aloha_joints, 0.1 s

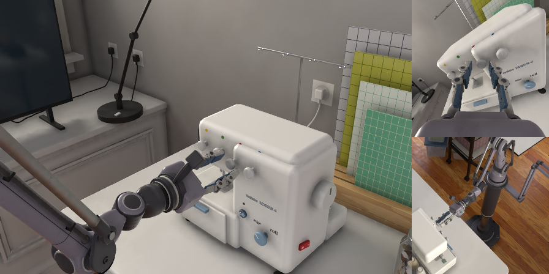R joints -13 21 152 -61 13 95, 572 88 1052, 99 3 -11, -3 -84 -53, 38. Camera 48 -393 1487, 63 63 -46, 70 -71 -3
[-0.235, 0.358, 2.647, -1.070, 0.233, 1.650, 0.36]

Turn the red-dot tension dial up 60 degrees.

[-0.229, 0.377, 2.638, -1.057, 0.228, 1.637, 0.36]
